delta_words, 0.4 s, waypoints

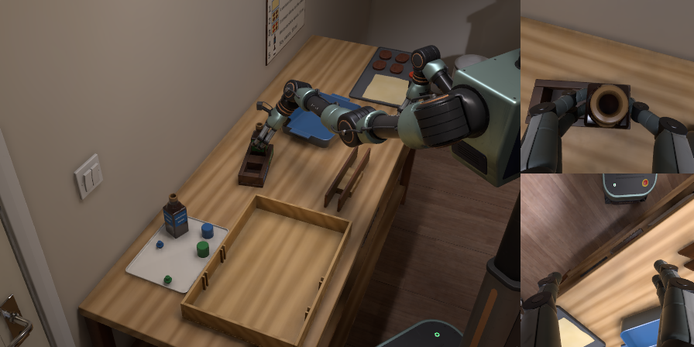R 535 1109 1679, 0 100 0, -86 0 -51, 126, tips 0 -75 146, 12 74 147, -12 74 147. L -3 1136 1593, -52 85 10, 19 0 98, 46, tips 0 32 145, 12 -31 147, -12 -31 146. Base. Camera 1229, 0 63 78, 100 0 0

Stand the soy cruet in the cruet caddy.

R right 0 tipaway 0 L up 5 tipaway 0 open 7t500504500i500496500m500496500 B500500500
